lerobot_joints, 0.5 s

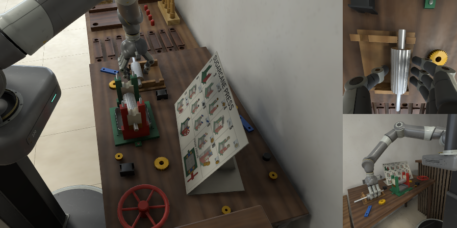R joints -46 68 35 83 -63 52 -113, 285 578 44, 0 0 -100, -95 -32 0, 58, tips 0 -42 176, 30 39 178, 0 40 178, -30 39 178. Torso joints 883. Base. Camera 532 -427 845, -6 68 -73, 100 9 0
{"j1.pos": -45.6, "j2.pos": 68.3, "j3.pos": 35.0, "j4.pos": 82.9, "j5.pos": -63.1, "j6.pos": 52.1, "j7.pos": -112.5, "grip.pos": 38, "thumb_x.pos": 0.0, "thumb_y.pos": -41.5, "thumb_z.pos": 175.7, "index_x.pos": 30.3, "index_y.pos": 39.1, "index_z.pos": 178.1, "middle_x.pos": 0.0, "middle_y.pos": 39.6, "middle_z.pos": 178.4, "ring_x.pos": -30.3, "ring_y.pos": 39.3, "ring_z.pos": 177.9, "t1.pos": 883.0, "forward.pos": 0.0, "left.pos": 0.0, "turn_left.pos": 0.0}

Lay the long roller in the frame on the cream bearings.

{"j1.pos": -45.6, "j2.pos": 68.3, "j3.pos": 35.0, "j4.pos": 82.9, "j5.pos": -63.1, "j6.pos": 52.0, "j7.pos": -112.4, "grip.pos": 31, "thumb_x.pos": 0.0, "thumb_y.pos": -37.0, "thumb_z.pos": 175.7, "index_x.pos": 30.3, "index_y.pos": 34.7, "index_z.pos": 178.1, "middle_x.pos": 0.0, "middle_y.pos": 34.5, "middle_z.pos": 178.4, "ring_x.pos": -30.3, "ring_y.pos": 34.8, "ring_z.pos": 177.9, "t1.pos": 883.0, "forward.pos": 0.0, "left.pos": 0.0, "turn_left.pos": 0.0}
